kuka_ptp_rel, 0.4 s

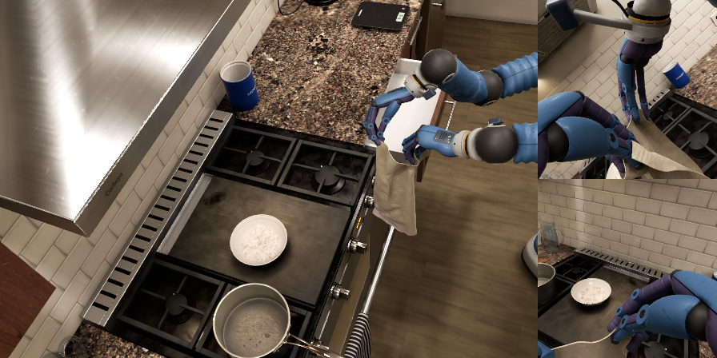R joints 73 17 -24 80 17 -93 70, 981 -213 1258, 43 39 -81, 74 -67 7, 0, tips 12 42 143, 23 47 143, 6 51 144, -11 42 138. L joints 130 9 -135 69 5 21 133, 925 -128 1260, 20 -37 -91, -57 71 -42, 0, tips 9 -38 143, 17 -47 144, 4 -47 145, -11 -42 138. Torso joints 366. Camera 1418 565 2310, -9 -61 -79, -92 36 -17

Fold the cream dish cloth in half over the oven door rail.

R: PTP_REL {A1 -0.52, A2 -1.33, A3 0.89, A4 0.46, A5 -3.37, A6 -3.16, A7 7.09}
L: PTP_REL {A1 -4.17, A2 0.17, A3 5.67, A4 -3.51, A5 -3.68, A6 3.00, A7 -0.06}
SET_torso({t1 1.2})
